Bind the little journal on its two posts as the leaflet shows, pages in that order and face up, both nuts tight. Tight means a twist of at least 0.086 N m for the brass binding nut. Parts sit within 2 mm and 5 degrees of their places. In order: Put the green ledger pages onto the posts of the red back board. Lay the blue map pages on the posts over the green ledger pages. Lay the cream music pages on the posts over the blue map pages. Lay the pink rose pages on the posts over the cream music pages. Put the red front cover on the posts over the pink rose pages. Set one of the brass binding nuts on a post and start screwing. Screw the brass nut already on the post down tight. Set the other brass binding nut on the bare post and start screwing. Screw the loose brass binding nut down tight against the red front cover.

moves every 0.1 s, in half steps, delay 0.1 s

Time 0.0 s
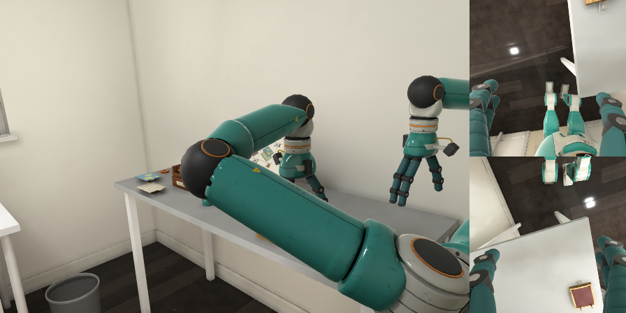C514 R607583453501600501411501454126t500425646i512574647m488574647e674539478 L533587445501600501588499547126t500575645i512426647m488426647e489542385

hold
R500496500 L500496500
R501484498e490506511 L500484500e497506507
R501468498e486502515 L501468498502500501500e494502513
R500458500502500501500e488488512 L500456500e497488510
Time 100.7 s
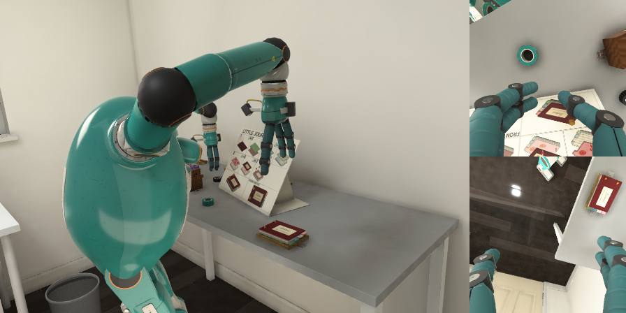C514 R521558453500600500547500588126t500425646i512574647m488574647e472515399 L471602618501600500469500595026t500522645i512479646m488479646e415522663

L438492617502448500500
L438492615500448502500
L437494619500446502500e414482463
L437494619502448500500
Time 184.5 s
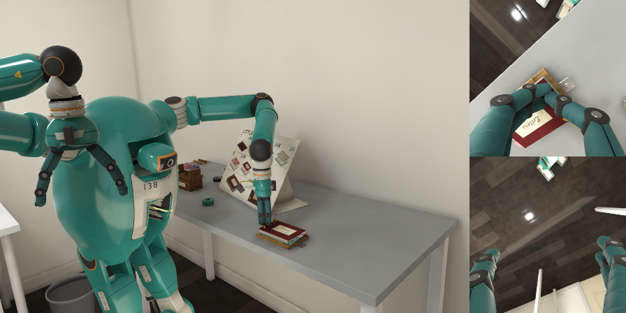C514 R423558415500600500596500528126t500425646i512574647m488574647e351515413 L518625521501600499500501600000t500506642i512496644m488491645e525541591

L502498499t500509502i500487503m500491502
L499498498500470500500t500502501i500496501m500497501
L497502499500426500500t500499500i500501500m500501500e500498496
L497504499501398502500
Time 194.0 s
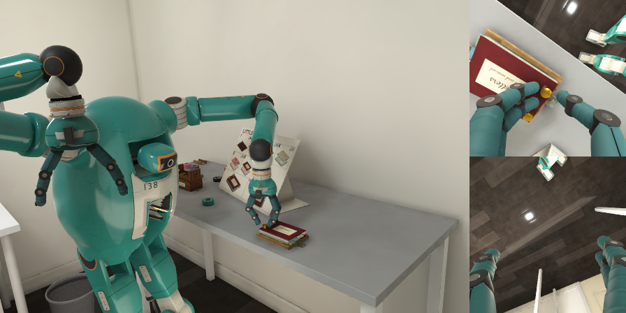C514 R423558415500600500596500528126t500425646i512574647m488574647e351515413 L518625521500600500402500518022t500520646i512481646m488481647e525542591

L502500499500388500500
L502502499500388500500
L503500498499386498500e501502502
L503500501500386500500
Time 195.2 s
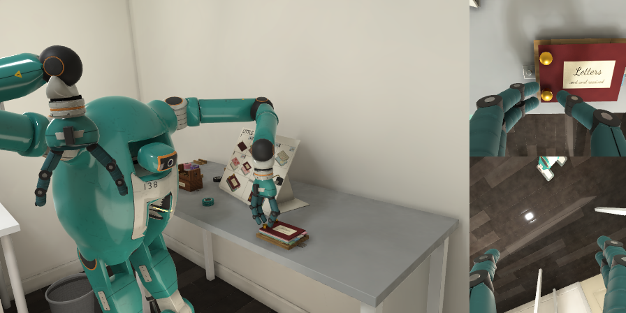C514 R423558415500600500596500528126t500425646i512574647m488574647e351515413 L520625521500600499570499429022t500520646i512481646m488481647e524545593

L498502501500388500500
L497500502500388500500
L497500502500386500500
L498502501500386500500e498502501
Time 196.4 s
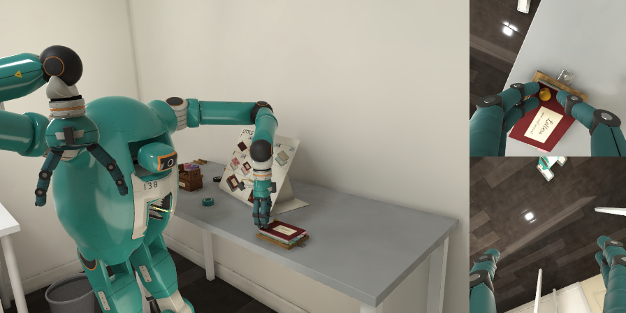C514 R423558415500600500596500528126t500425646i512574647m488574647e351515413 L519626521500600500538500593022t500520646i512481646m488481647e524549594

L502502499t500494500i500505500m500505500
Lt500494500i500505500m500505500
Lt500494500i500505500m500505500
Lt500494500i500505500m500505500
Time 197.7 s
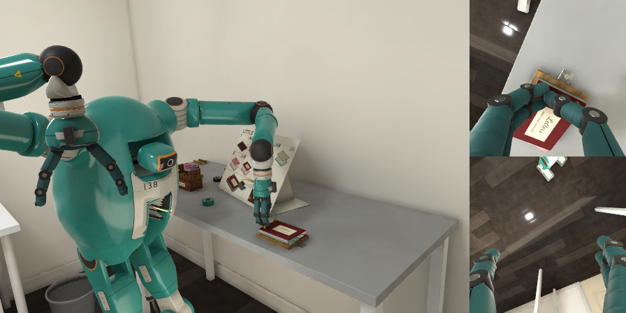C514 R423558415500600500596500528126t500425646i512574647m488574647e351515413 L519625521501600500538500593000t500503643i512494645m488491645e524549594

L500506500500546500500t500488494m500512495
L502508499501588502500t500487493i500510495m500513495e502492496
L503510501501610502500t500486492i500511495m500513494e501490494
L503510501501614502500
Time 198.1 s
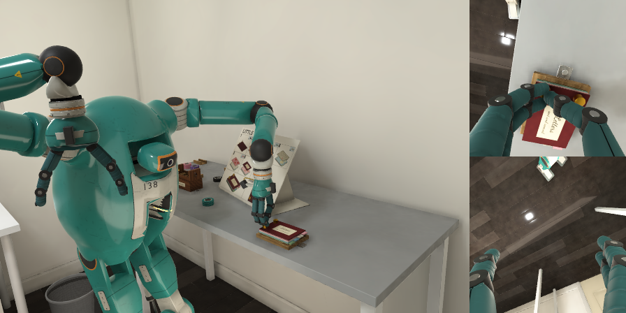C514 R423558415500600500596500528126t500425646i512574647m488574647e351515413 L519625521501600500566500575000t500503643i512494645m488491645e524548593

L502510499500614500500t500485491i500512494m500515493
L502510499500614500500
L502510499500616500500t500484490i500513493m500516493
L502510499503616501500
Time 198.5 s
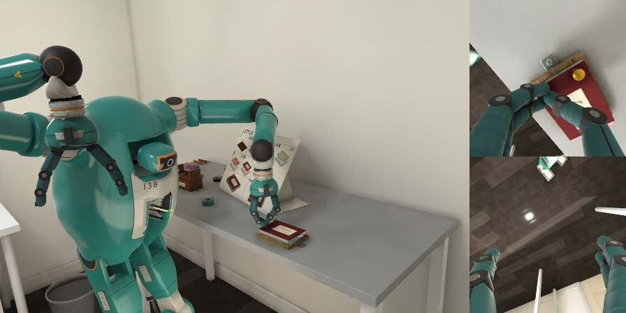C514 R423558415500600500596500528126t500425646i512574647m488574647e351515413 L519626521500600499600500502000t500503642i512494645m488492645e524547593

L500510500502614499500e502492492
L500510500500612500500
L500510500500614500500
L500510500502614499500
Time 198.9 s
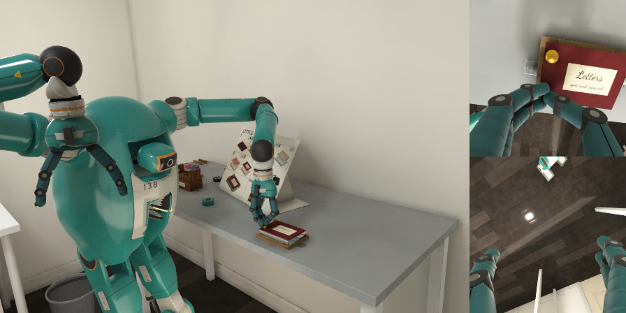C514 R423558415500600500596500528126t500425646i512574647m488574647e351515413 L519626520500600499567499426000t500503642i512494645m488492645e525545592

L500510500502616499500
L501510502500614500500
L501510502500614500500e500492496
L501510502500614500500
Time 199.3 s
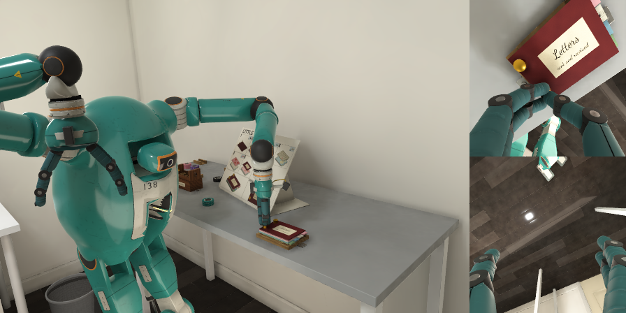C514 R423558415500600500596500528126t500425646i512574647m488574647e351515413 L519626520500600499490499401000t500503642i512494645m488492645e525544591

L501510502500614500500
L501510502500616500500
L501510502499614498500
L499510503499614498500
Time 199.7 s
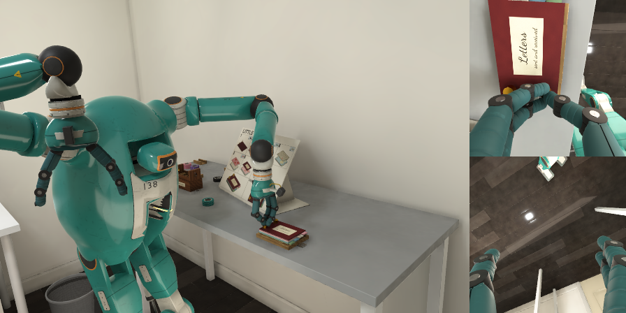C514 R423558415500600500596500528126t500425646i512574647m488574647e351515413 L518626520500600500419500441000t500503642i512494645m488492645e525543590

L502510503500616500500e501494497
L502510503500616500500e502492496
L502510503500614500500
L502510503500614500500
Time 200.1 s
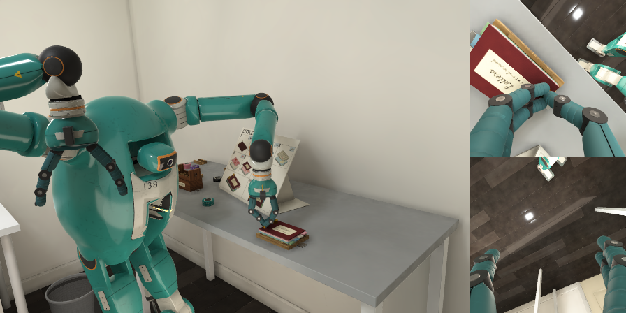C514 R423558415500600500596500528126t500425646i512574647m488574647e351515413 L518626520500600499402500522000t500503642i512494645m488492645e525541590

L502510503500614500500
L502510503500614500500
L502510503500614500500
L504508502501606502500e500496496
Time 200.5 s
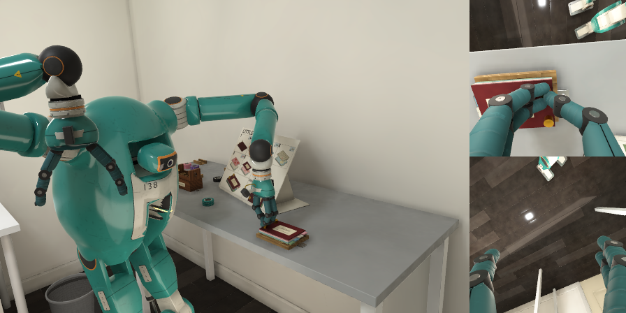C514 R423558415500600500596500528126t500425646i512574647m488574647e351515413 L518626521501600499451501587000t500503642i512494645m488492645e525540590

L502508503501568502500
hold
hold
L501508502
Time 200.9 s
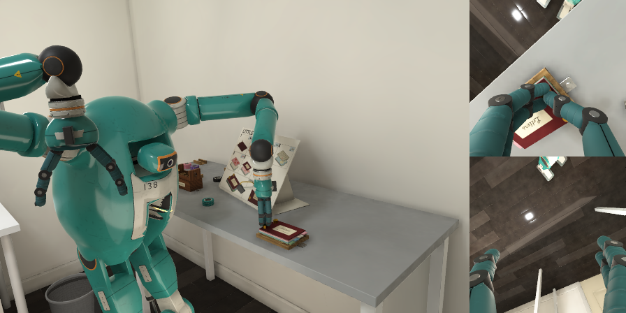C514 R423558415500600500596500528126t500425646i512574647m488574647e351515413 L519626521500600499500501600000t500503642i512494645m488492645e525539590

Lt500484491m500515493
L501506502t500491495i500507496m500509496
L501502502t500506501i500496500m500498500
Lt500516503i500488502m500490501
L501500502t500518504i500486502m500488502
L501500502t500518504i500487502m500488502
L500498500500492500500t500508501i500495501m500495501
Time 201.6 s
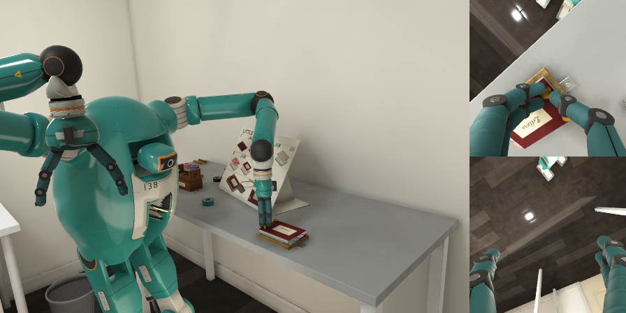C514 R423558415500600500596500528126t500425646i512574647m488574647e351515413 L519626521500600499500501600012t500515644i512486646m488485646e525539590

L499498498500452500500t500501500m500499500
L499500498500408500500
L499502498500386500500t500498500
L499502498502382499500e500502496
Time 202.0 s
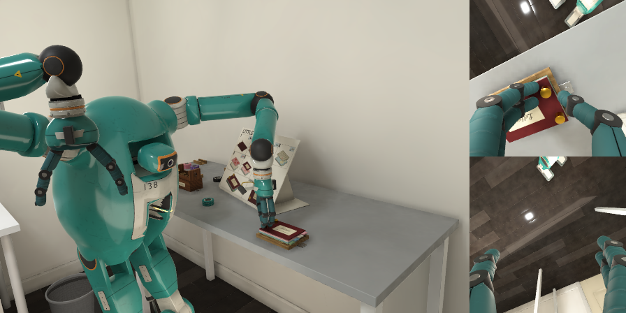C514 R423558415500600500596500528126t500425646i512574647m488574647e351515413 L519625521500600499466501594024t500521646i512480647m488480647e525540591

L498502497500384500500
L498500497500384500500
L499502498500382500500e502504499
L501500497500382500500
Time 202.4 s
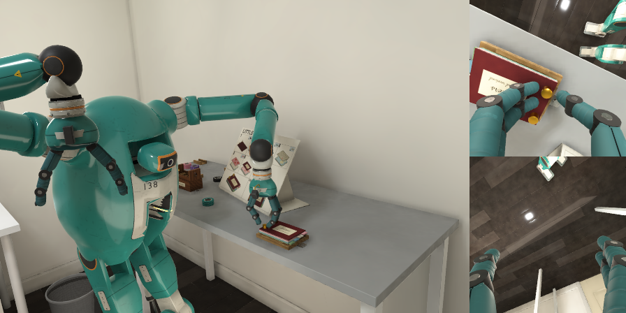C514 R423558415500600500596500528126t500425646i512574647m488574647e351515413 L518625521500600500406500534023t500520646i512481647m488480647e525541590

L502502499500380500500
L503500498500382500500
L503500498500382500500e500502500
L502502499500382500500
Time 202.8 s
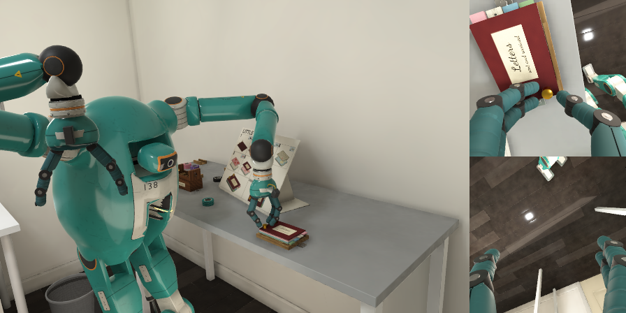C514 R423558415500600500596500528126t500425646i512574647m488574647e351515413 L519625520500600500414500449023t500520646i512481647m488480647e525542590

L503502501500382500500
L503502501500382500500
L504500502500382500500e499500503
L501500502500384500500
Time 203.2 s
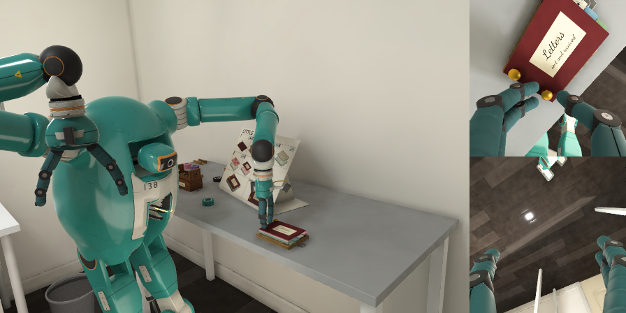C514 R423558415500600500596500528126t500425646i512574647m488574647e351515413 L519626520500600500485500401023t500520646i512481647m488480647e525543591

L501500502500380500500
L499502503500382500500
L502500503502384499500
L500500504502384499500e499500503
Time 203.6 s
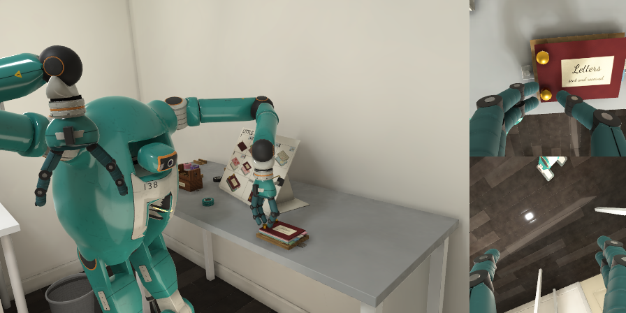C514 R423558415500600500596500528126t500425646i512574647m488574647e351515413 L519626520500600499566499425023t500520646i512481647m488480647e525544592

L499500503500382500500
L498502501500382500500
L497504502500380500500
L497502502500384500500e499504503
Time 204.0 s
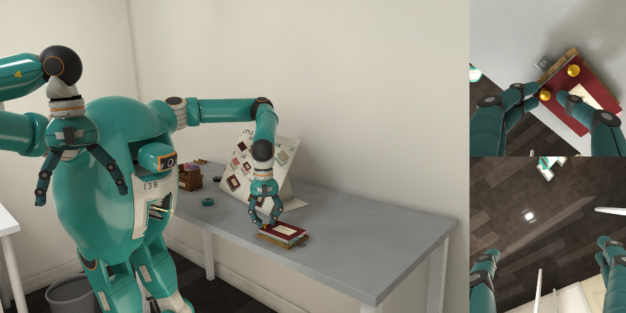C514 R423558415500600500596500528126t500425646i512574647m488574647e351515413 L520626521500600500600500503023t500520646i512481647m488480647e524546592

L497500502500382500500
L497500499500390500500
L497502499500426500500
L500502500500464500500
